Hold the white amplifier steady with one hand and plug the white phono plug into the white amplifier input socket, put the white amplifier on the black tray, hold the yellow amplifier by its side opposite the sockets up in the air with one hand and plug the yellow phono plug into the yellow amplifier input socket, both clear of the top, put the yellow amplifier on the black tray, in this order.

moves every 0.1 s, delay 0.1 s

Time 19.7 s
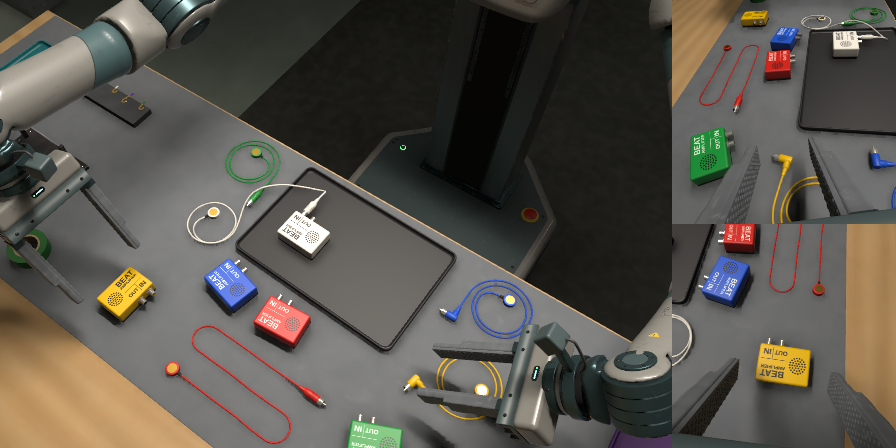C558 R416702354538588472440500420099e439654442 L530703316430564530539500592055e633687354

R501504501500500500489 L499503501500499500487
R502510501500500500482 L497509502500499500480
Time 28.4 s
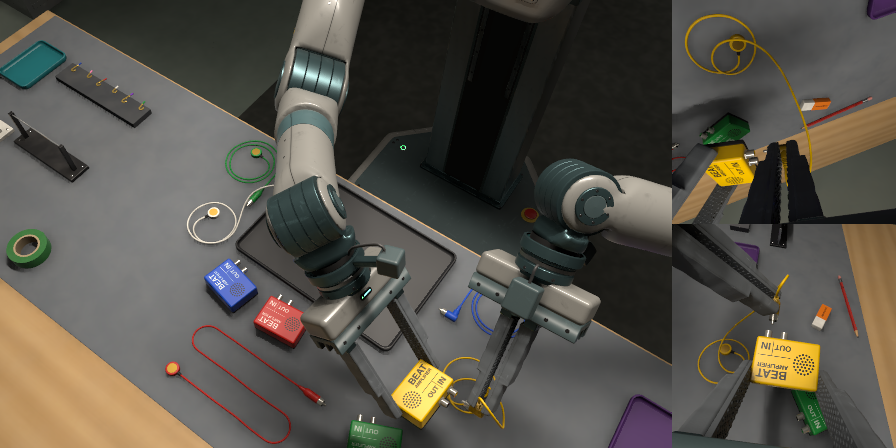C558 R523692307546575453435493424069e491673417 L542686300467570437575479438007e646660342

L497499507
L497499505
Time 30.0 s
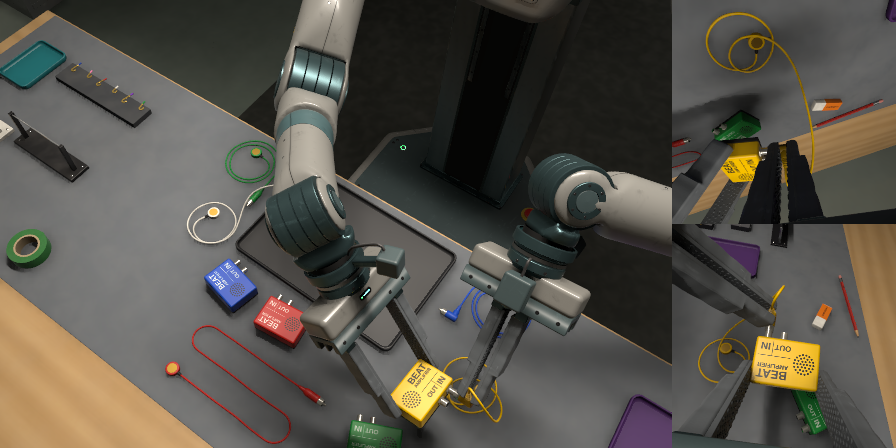C558 R523692307546576454436493424069e491673417 L539687303465571439576484438007e644662342

R505495499499501498500 L494501508503502502500
L493501509503503502500
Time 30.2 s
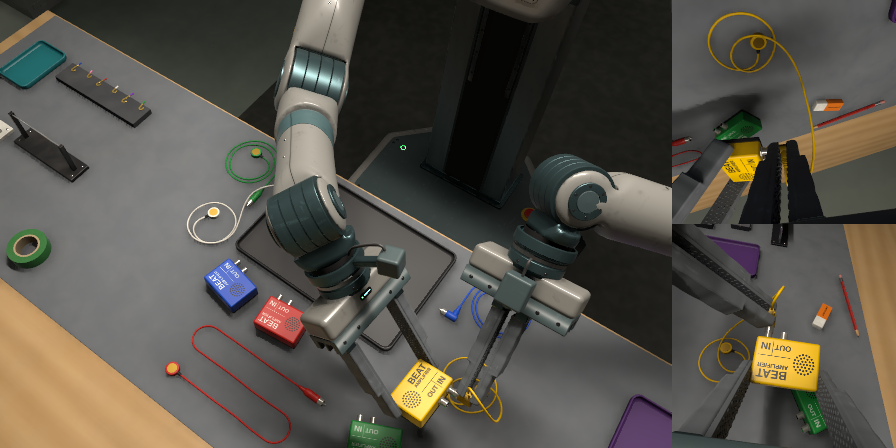C558 R523692307546576454436493424069e491673417 L539687303465571439577484438007e644662343

R506495498 L493501509503503502500
L492502509503503502500
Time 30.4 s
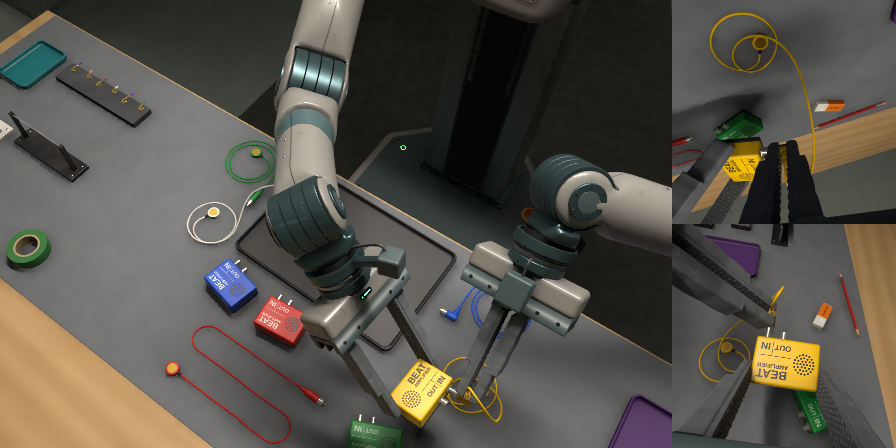C558 R523692307546576454436493424069e491672417 L539687303464571440577486437007e644662343

R506495498
hold
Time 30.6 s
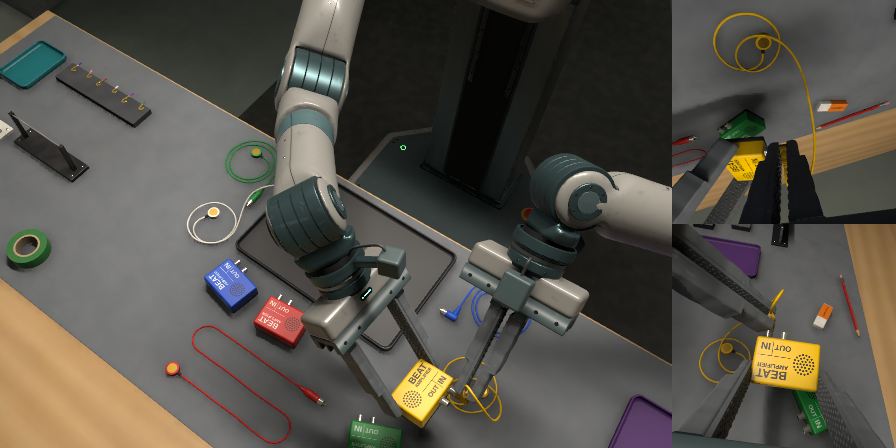C558 R523692307546576454436493424069e491672417 L538687304464571440576486437007e644662343

hold
R504495499 L496500506501502501500
R503496500499501499500 L497499504501501501500
R501498501499500499500 L499499503500501500500
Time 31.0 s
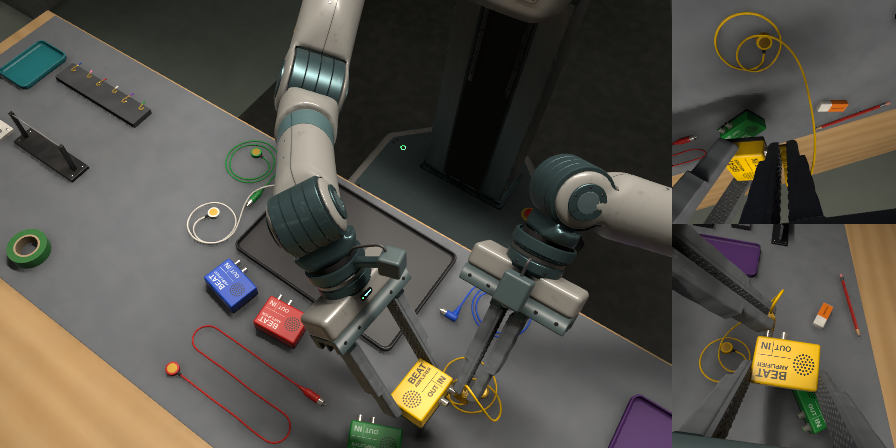C558 R523692307546576454436493424069e491672417 L538687304463571440577486437007e644662343

R500499501500500500500 L500499502500500500500
R500499502 L501498501
R499499502 L501498500
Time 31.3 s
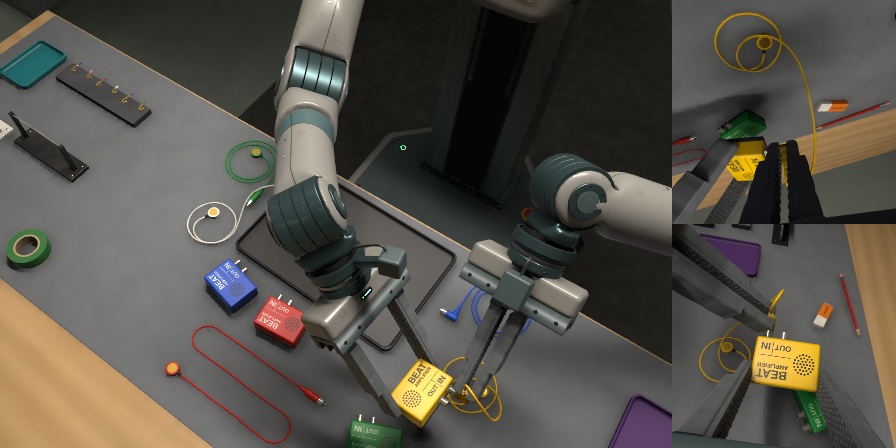C558 R523692307546576455436493423069e491672417 L538687304464571440577486437007e644662343

hold
hold
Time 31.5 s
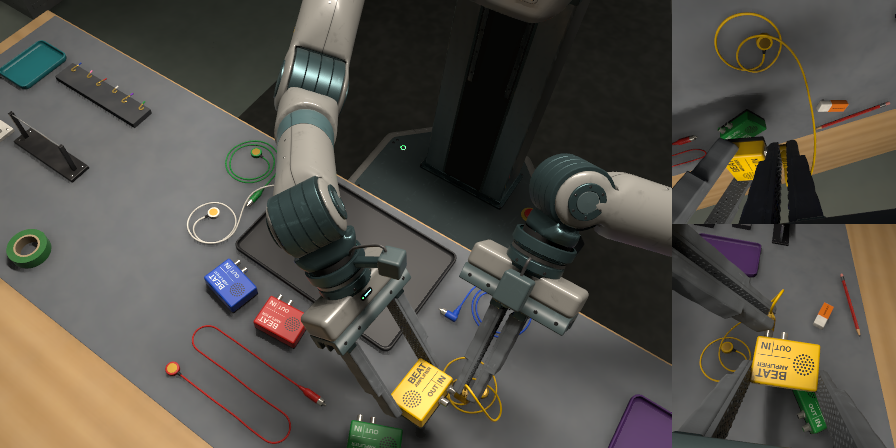C558 R523692307546576455436493424069e491672417 L538687304463571440576487437007e645662343

hold
L501498501499499499510
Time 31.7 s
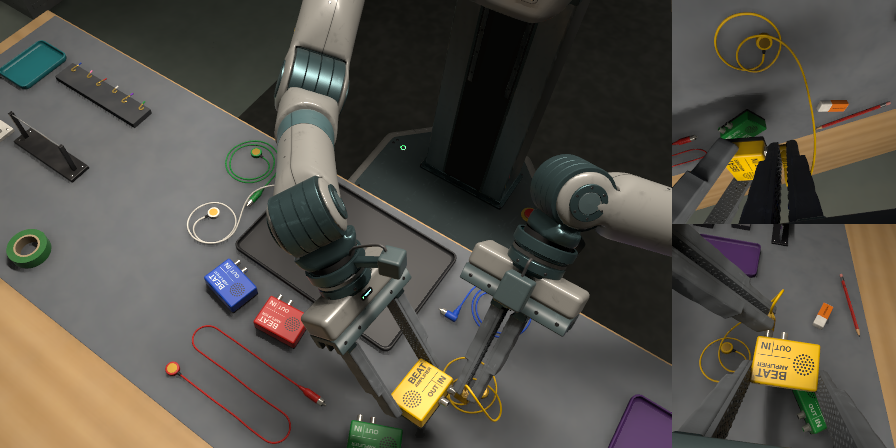C558 R523692307546576454436493424069e491672417 L538687304463571440576487437007e645662343

L501498501499499499508
hold
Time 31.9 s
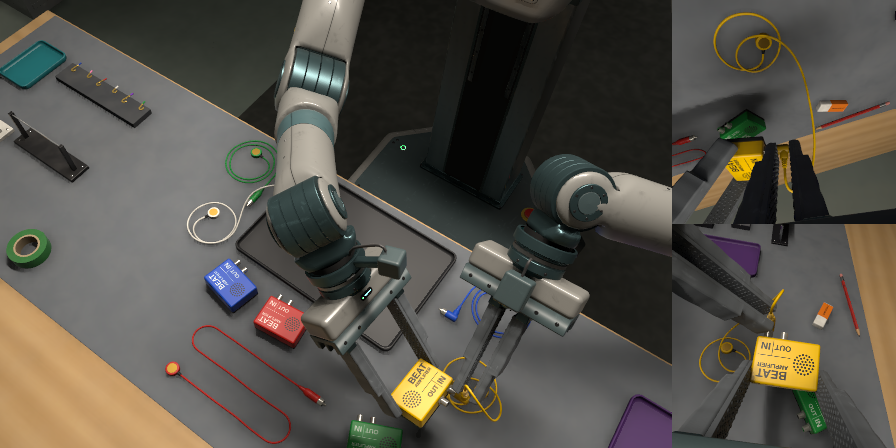C558 R522692307546576455436493424069e491672417 L539687304464571440577486437015e644662343

hold
L500497502
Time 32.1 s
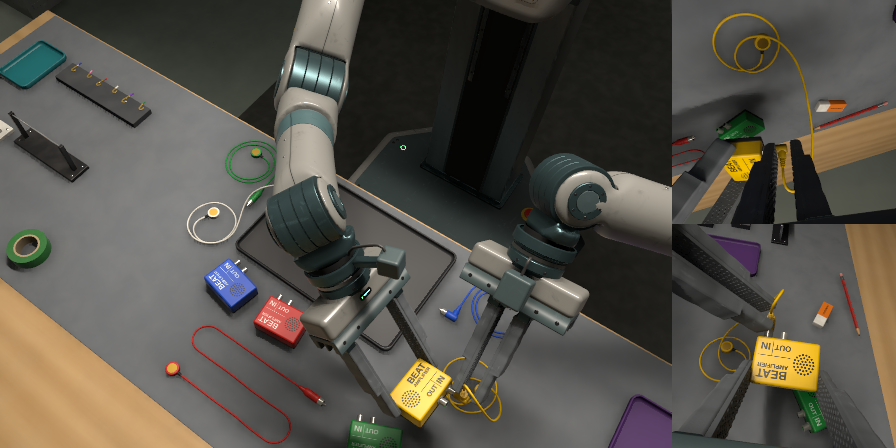C558 R522692307546576455436493424069e491672417 L539687304464571440577486437015e644662343

L501494504
L504487508
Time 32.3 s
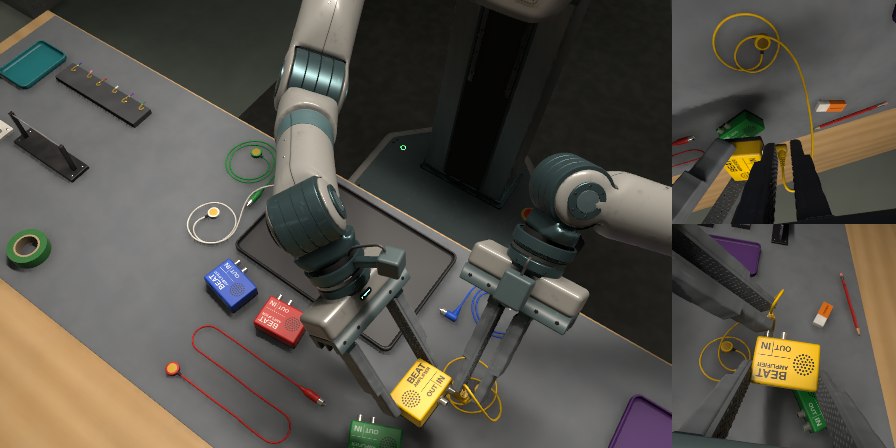C558 R522692307546576455436493424069e491672417 L539687304464571440577486437015e644662343

L507478514
R499498505 L511468519
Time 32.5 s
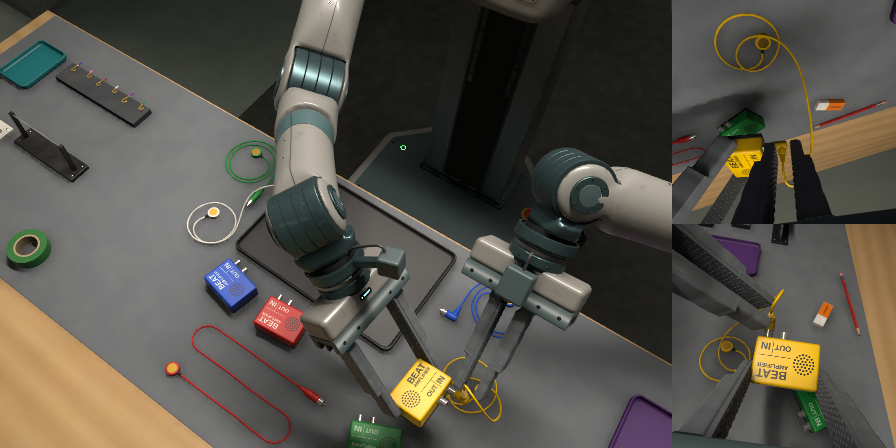C558 R522692307546576455436493424069e491672417 L540684305464571439577485438015e645660342

R497498511501500501500e493501503 L512457523
R493498522502499501500 L513450523
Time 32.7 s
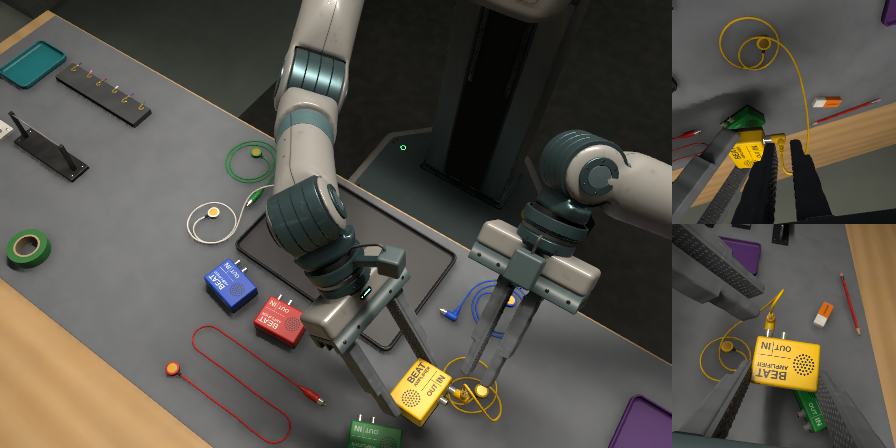C558 R522692308546576455436493424069e491673417 L541679308464571439577486438015e645659342

R489497536503499502500 L512447523
R484497550504498502500 L510451520e493480491
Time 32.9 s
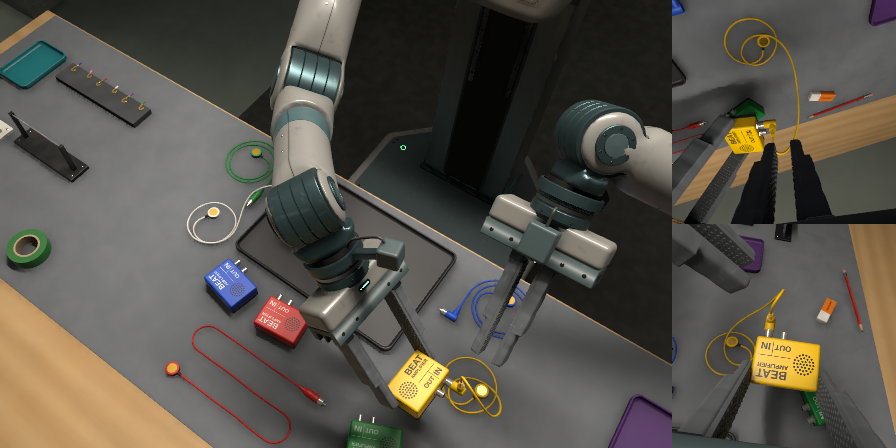C558 R521692313545578456436493423069e487675420 L544669312464571439577486437015e645653340

R481497561506498503500 L508460516
R479500569507498504500 L505472511
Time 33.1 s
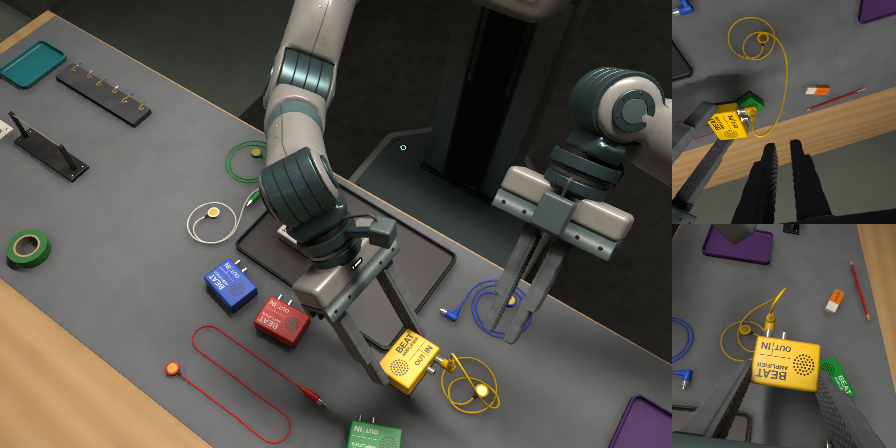C558 R519692319544579457437494423069e486677422 L545663315464571439577486438015e644651339

R479502572508498504500 L503484507
R479507571508498504500
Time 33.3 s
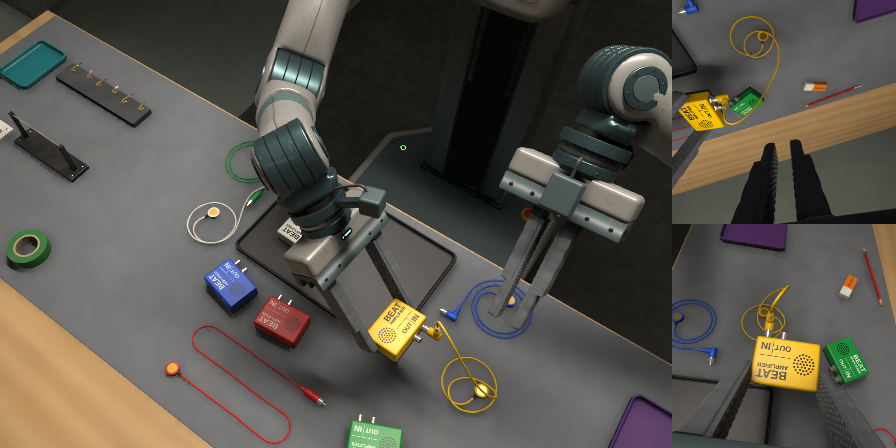C558 R514692333542582461438495422069e480684429 L546659316464571439577486437015e643649338

R479514569508498504500e469520535 L500497502
R481523563507498504500e465518539
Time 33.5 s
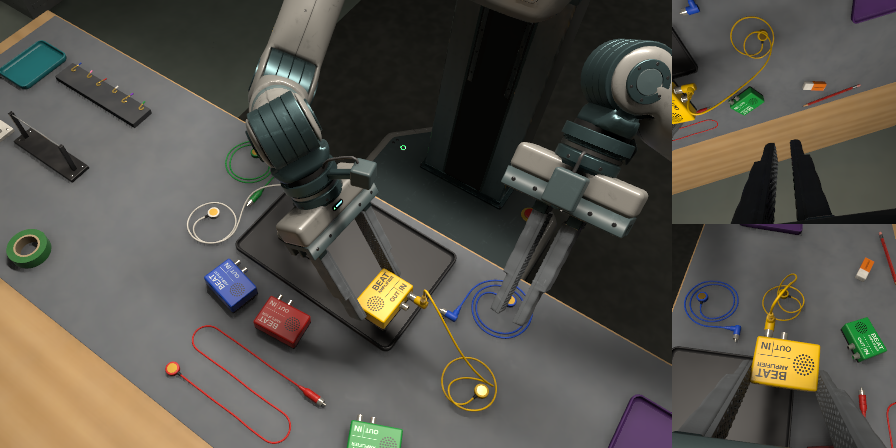C558 R511694345540585465438497421069e476689435 L546658316464571440577486437015e643648338

R483533554506498503500e470519540
R488539541
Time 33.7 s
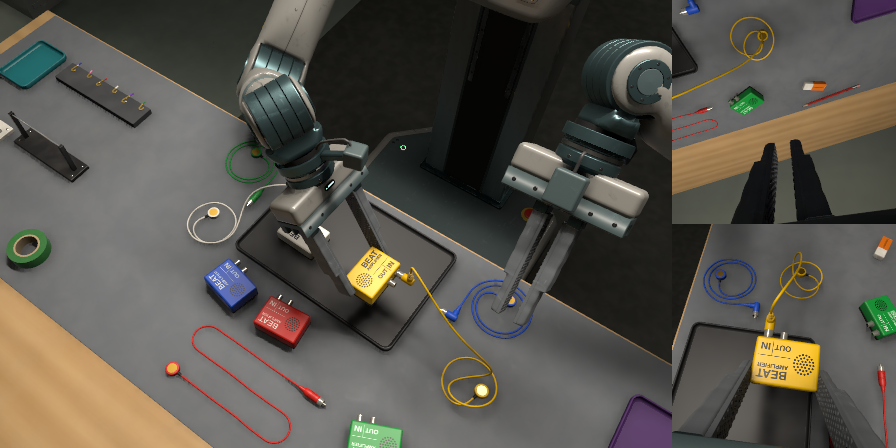C558 R509697352539586468439498421069e473690438 L546658316464571440577486437015e643648338

R492541527503499501500
R496537516
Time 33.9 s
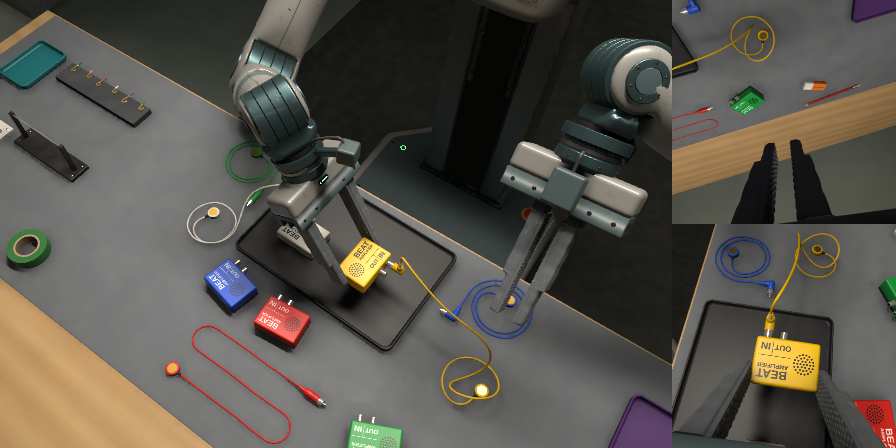C558 R507704358538587470439499420069e469694445 L546658316464571440577485437015e643648338

R498529508
R499520504
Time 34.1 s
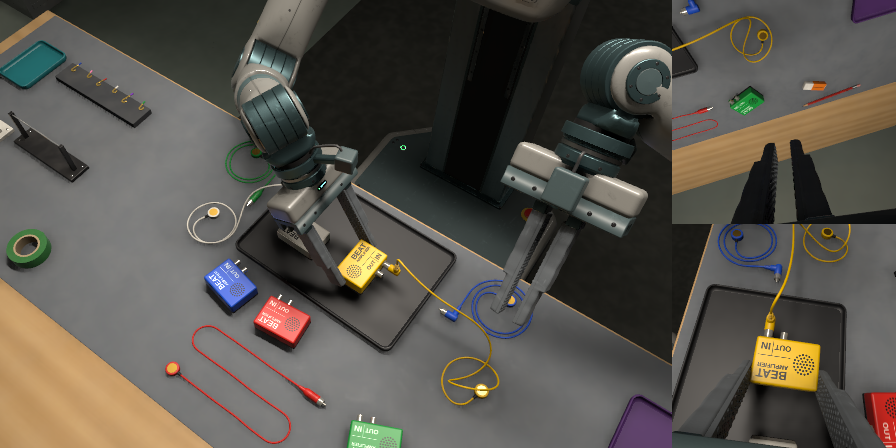C558 R506710361538588471440500420069e469697450 L546658316464571440577486438015e643648338

R499511502500500500500
hold
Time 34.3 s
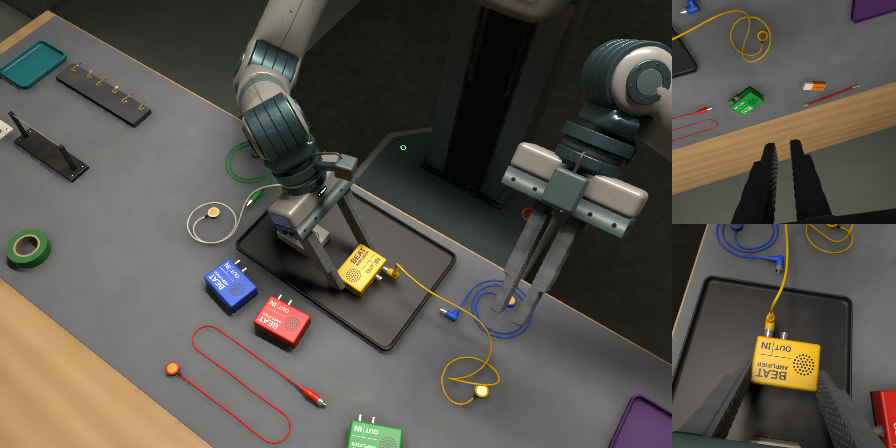C558 R506714361538588471440500420069e469699452 L546658316464571440577486438015e643648338

hold
R500500501
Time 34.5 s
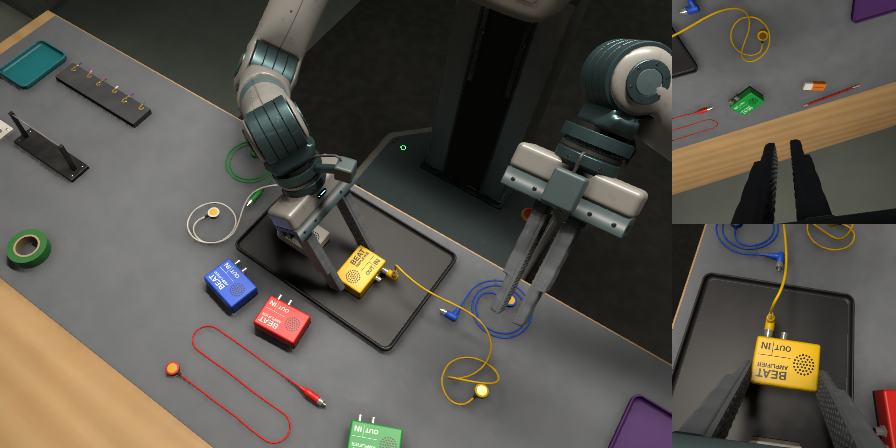C558 R506714361538588471440500420069e469699452 L546658316464571440577485438015e643648338

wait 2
R500500501500500500519
hold
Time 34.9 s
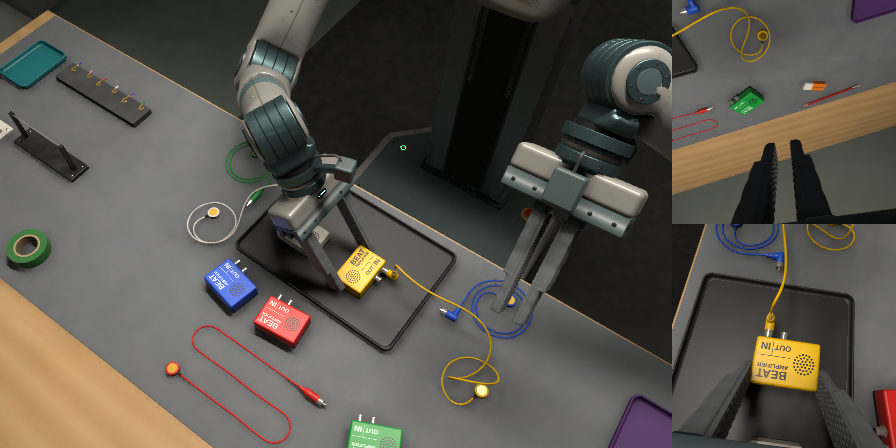C558 R506714361538588471440500420072e469699452 L546658316464571440577485438015e643648338

hold
hold
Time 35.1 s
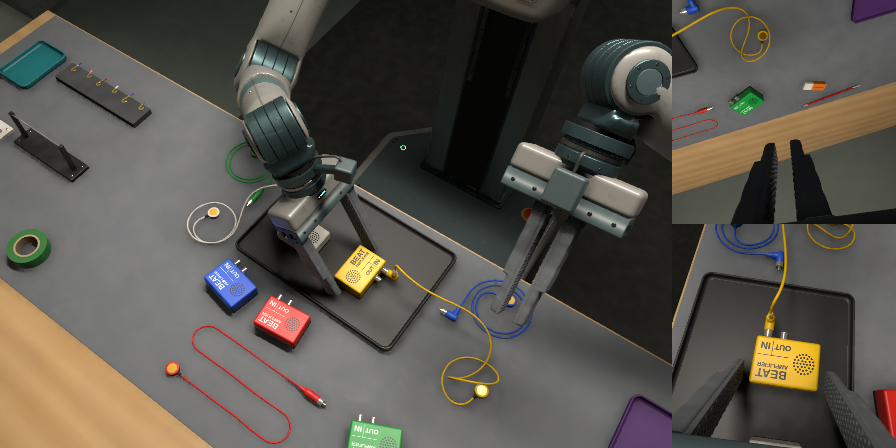C558 R506715361538588471440500420088e469699452 L546658316464571440577485438015e643648338

R500497502
R499493502
R498485503
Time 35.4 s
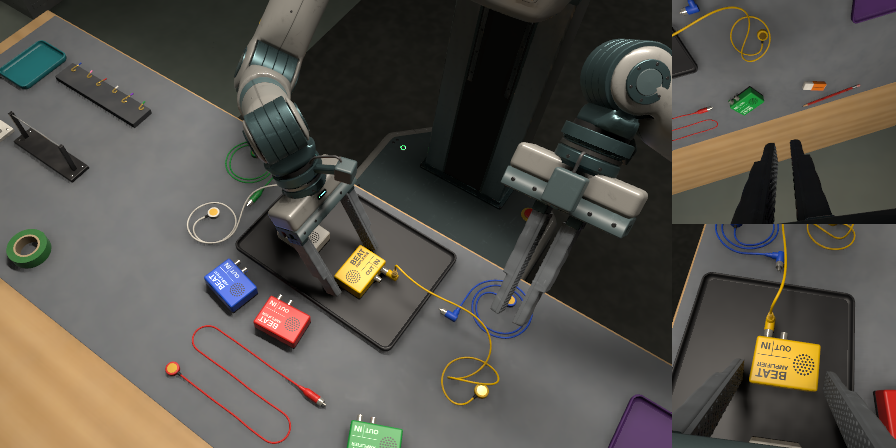C558 R506714361538588471440500420088e469699452 L546658316464571440577485438015e643648338

R496475504e490488492
R494463506e477478491
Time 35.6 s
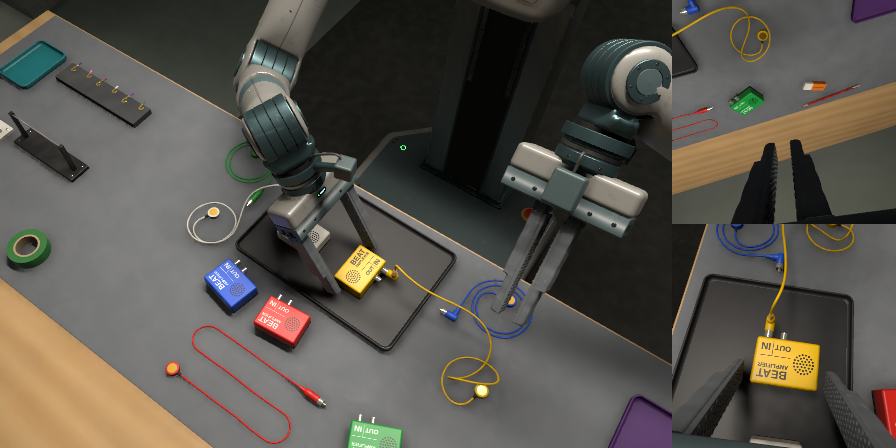C558 R506713361538588471440500420088e469699452 L546658316464571440577485438015e643648338

R490453508e465466491
R487446510e453455493
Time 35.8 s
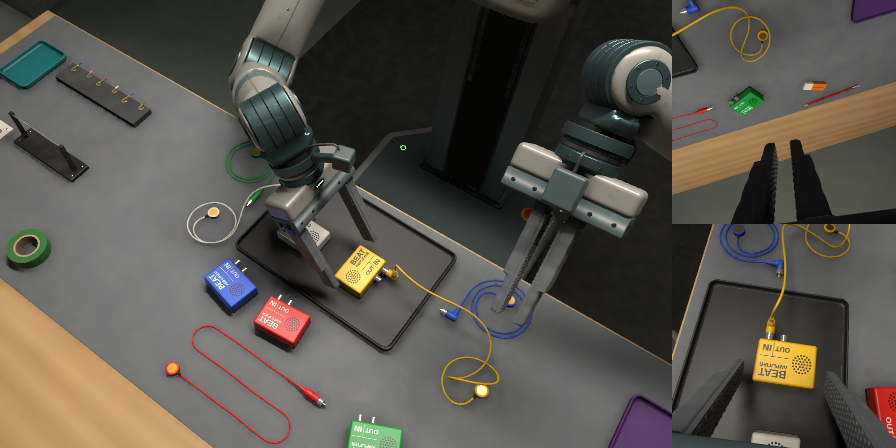C558 R505708362538588471440500420088e466696450 L546658316464571440577486438015e643648338

R484443513e451450495
R485447513e454450498
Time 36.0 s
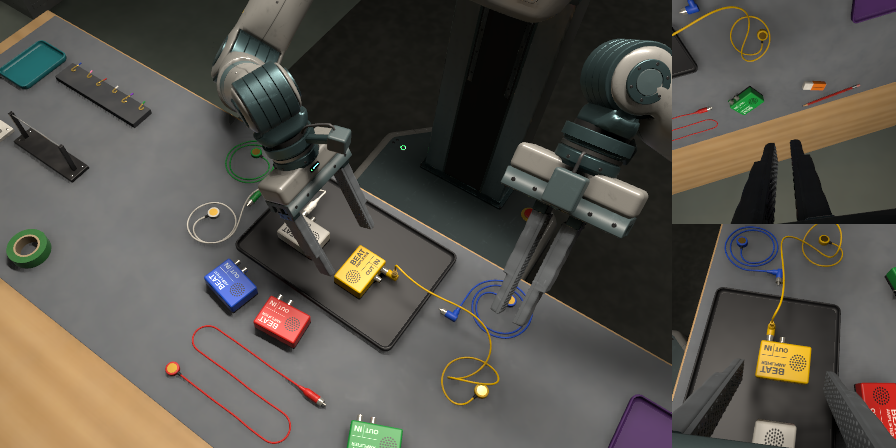C558 R502697363537588471440499420088e455685449 L546658316464571440577486438015e643648338

R487455512e465459499
R491468509e478472499
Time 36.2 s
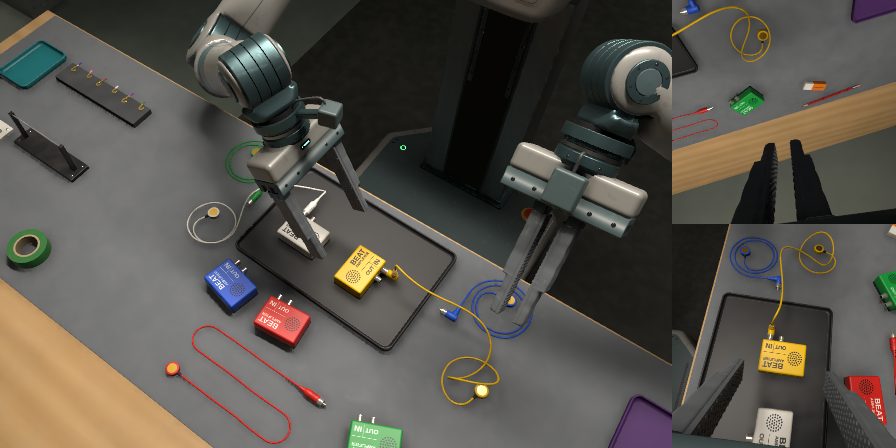C558 R500690365537588471439499420088e451681449 L546658316464571440577485437015e643648338

R495482506
R497491503
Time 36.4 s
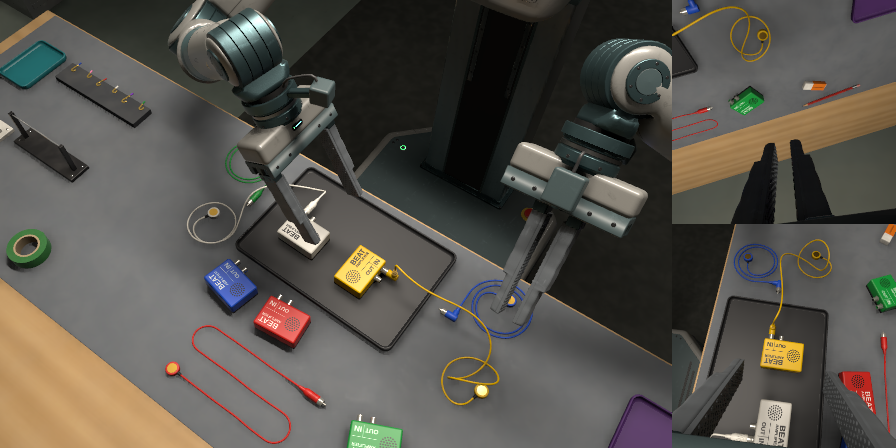C558 R498683367538588471440500420088e446674449 L546658316464571440577485438015e643648338

R499497502
hold
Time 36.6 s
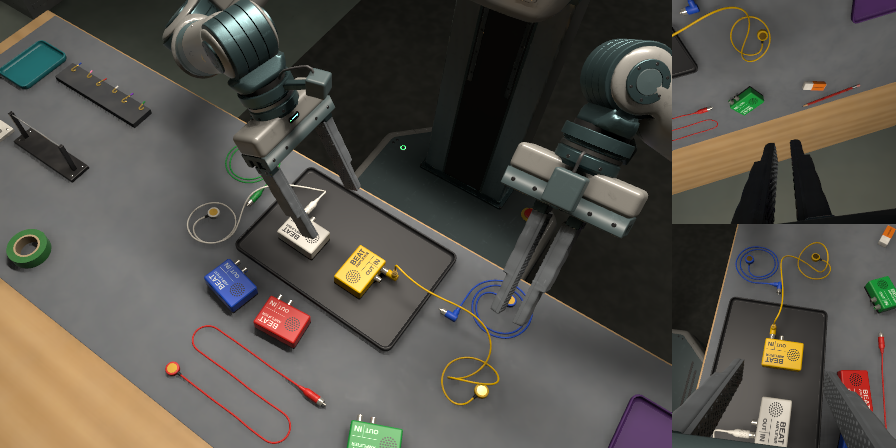C558 R498682367538588471440500420088e445674449 L546658316464571440577485438015e643648338

hold
hold
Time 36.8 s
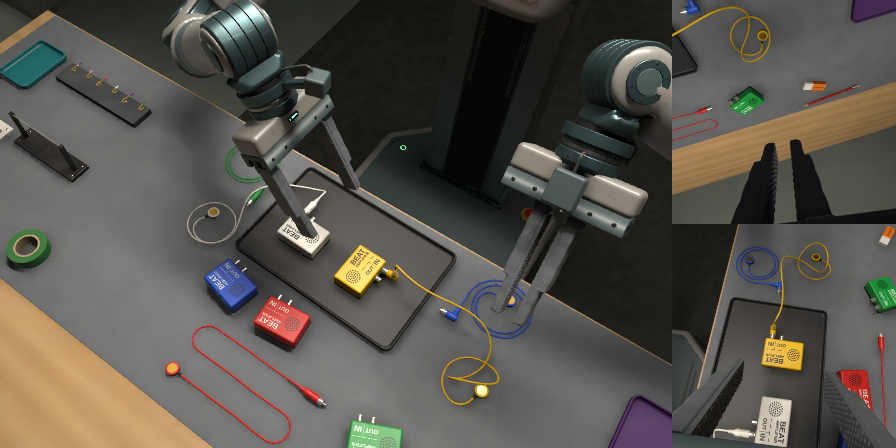C558 R498682367538588471440500420088e445674449 L546658316464571440577485438015e643648338

hold
hold
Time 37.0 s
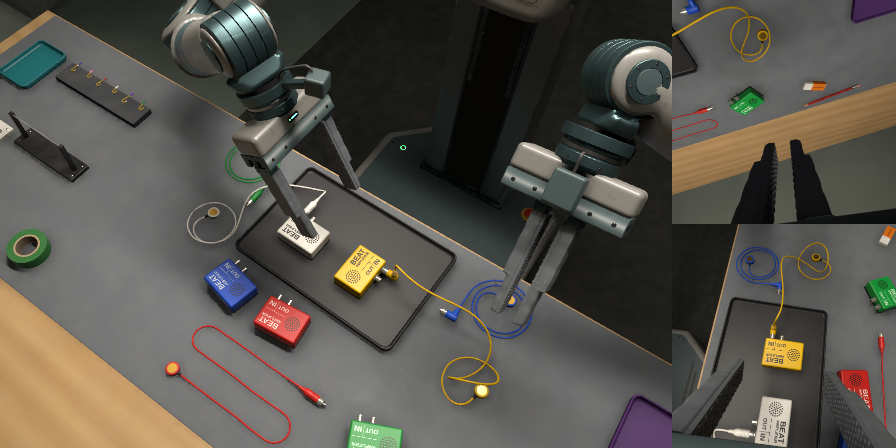C558 R498682367538588471440500420088e445674449 L546658316464571440577485438015e643648338

hold
hold
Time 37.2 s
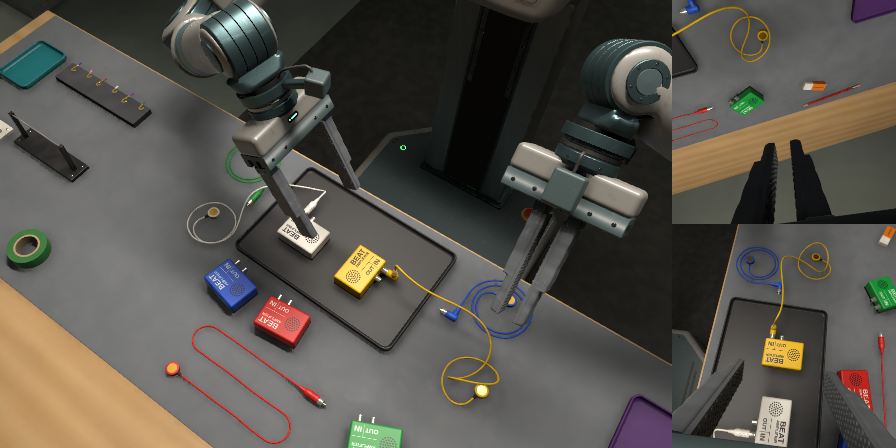C558 R498682367538588471440500420088e445674449 L546658316464571440577485438015e643648338

hold
hold
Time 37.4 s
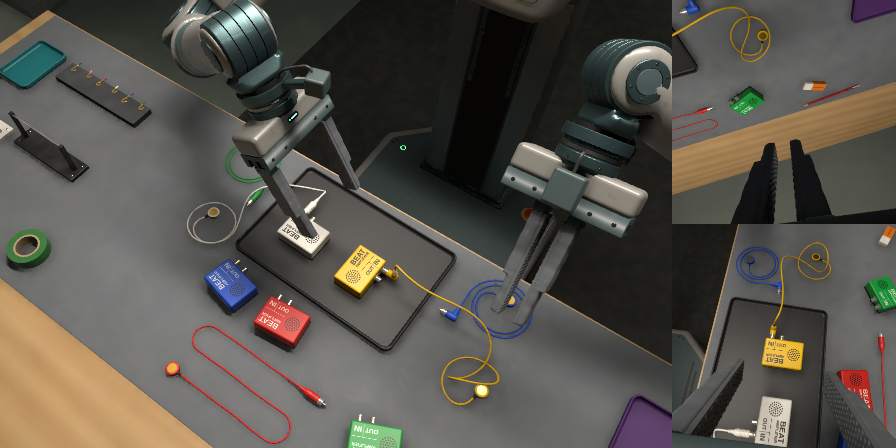C558 R498682367538588471440500420088e445674449 L546658316464571440577485438015e643648338

done
